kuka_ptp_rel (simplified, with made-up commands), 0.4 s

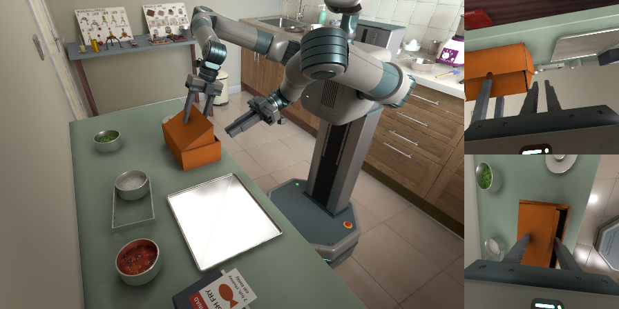R joints 115 38 -107 115 -95 77 -8, 627 -175 980, 38 -3 -93, -92 8 -38, 65. L joints 117 4 -121 139 -145 102 138, 570 -4 999, 94 -6 -34, 7 100 1, 18. Torso joints 607. Base. Camera 990 654 1477, -44 -67 -60, -84 55 0

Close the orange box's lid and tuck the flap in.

R: PTP_REL {A1 -0.32, A2 -0.35, A3 1.02, A4 -4.03, A5 7.19, A6 1.47, A7 -5.19}
R: GRIP(78.1)
L: PTP_REL {A1 6.18, A2 10.12, A3 -11.22, A4 -0.24, A5 -7.49, A6 -13.55, A7 -17.03}
L: GRIP(21.8)
